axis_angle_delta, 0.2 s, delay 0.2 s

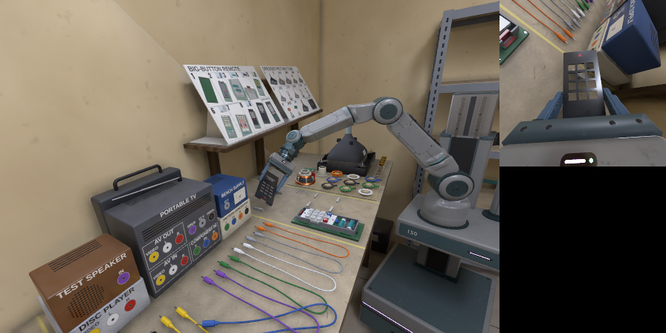R 543 -504 88, 73 -7 -68, 51 -60 61, 75. Base. Camera 1153 122 479, -60 -73 -33, -75 66 -9

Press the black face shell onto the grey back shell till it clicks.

position: -2.7 1.9 5.0; rotation: -0.88 0.06 0.48 45.2; gripper: 6.4
base: 0.0 0.0 0.0
